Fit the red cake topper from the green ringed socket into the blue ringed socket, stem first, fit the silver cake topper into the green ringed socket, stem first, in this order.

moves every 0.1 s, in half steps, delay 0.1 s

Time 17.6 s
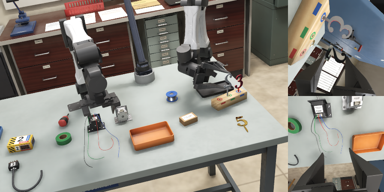C530 R440661501501600500594499534075 L561662543568507427527405516061

L506494517499494492500
L503496508
hold
L502498504500498498500
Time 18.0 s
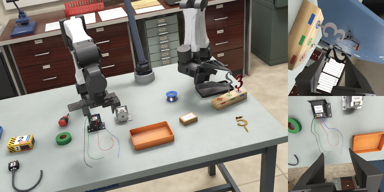C530 R440661501501600500594499534075 L562662545570505429523404516061

L502500502502500498500
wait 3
L498502500
L498504500504500498500
L498504498
L500506498504500497500
L500506498
L498508498
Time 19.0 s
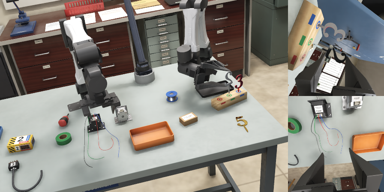C530 R440661501501600500594499534075 L562662545570505429523404515061

hold
hold
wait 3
L498496496
L497494496
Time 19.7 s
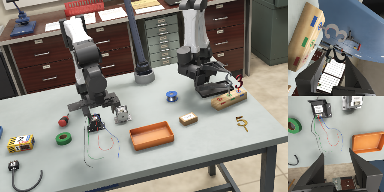C530 R440661501501600500594499534075 L562663544570506429522403513061

L497494496498500500500
hold
L498496498
hold
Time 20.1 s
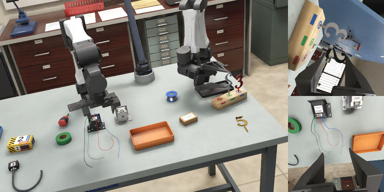C530 R440661501501600500594499534075 L561663544570506428522404514061

hold
L500496498
hold
hold
L498498498500500500500
hold
hold
L500498500
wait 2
L502500500
L504502502
L504502502
L504502502
